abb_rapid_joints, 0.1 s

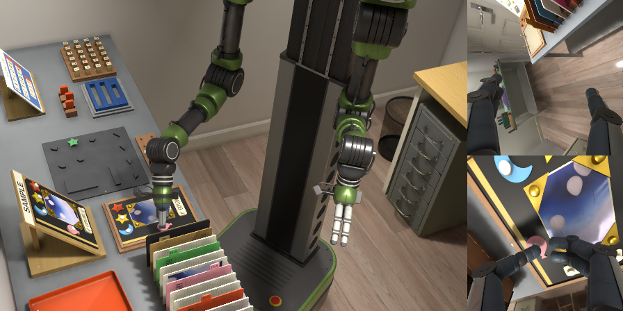R joints -7 -2 89 26 -55 137, 496 -130 17, 1 1 -100, -76 -65 -1, 11, tips 0 -14 131, 12 14 131, -12 14 130. L joints 26 -18 138 0 -110 -1, 402 374 240, 69 32 -65, -59 -28 -76, 126, tips 0 75 145, 12 -74 147, -12 -74 147. Torso joints 740. Base. Camera 1414 688 1434, -62 -40 -68, -60 80 8
T_ROB_R: MoveAbsJ [-6.7,-2.1,89.3,26.4,-54.6,137.2], vmax, fine, tool0;
T_ROB_R: g_MoveTo 11.4;
T_ROB_R: Set_thumb [0.0,-14.5,130.5];
T_ROB_R: Set_index [11.5,14.0,131.1];
T_ROB_R: Set_middle [-11.5,14.0,130.3];
T_ROB_L: MoveAbsJ [25.7,-18.4,138.0,0.3,-110.1,-0.7], vmax, fine, tool0;
T_ROB_L: g_MoveTo 126.1;
T_ROB_L: Set_thumb [0.0,75.2,145.4];
T_ROB_L: Set_index [11.5,-74.1,146.5];
T_ROB_L: Set_middle [-11.5,-74.1,146.5];
Set_torso [740.0];
Set_base [0.0,0.0,0.0];

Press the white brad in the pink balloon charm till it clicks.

T_ROB_R: MoveAbsJ [-6.8,-2.4,91.7,25.4,-57.1,138.7], vmax, fine, tool0;
T_ROB_R: g_MoveTo 28.0;
T_ROB_R: Set_thumb [0.0,-30.7,137.9];
T_ROB_R: Set_index [11.5,14.1,131.0];
T_ROB_R: Set_middle [-11.5,13.4,130.3];
T_ROB_L: MoveAbsJ [25.8,-18.3,138.1,0.4,-110.3,-0.7], vmax, fine, tool0;
Set_base [0.1,0.2,0.0];
